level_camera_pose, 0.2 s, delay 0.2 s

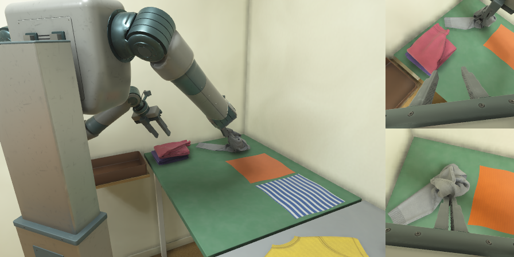R 168 513 1364, 40 88 25, 47 3 -88, 5. L -162 433 1180, 39 82 42, 90 -25 -35, 58. Base. Camera 1414, -1 33 94, 100 3 0
R542628591540588525547503412005 L459608545539582542590475465058 B500500500

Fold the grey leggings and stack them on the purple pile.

R540619591545585529548504412007
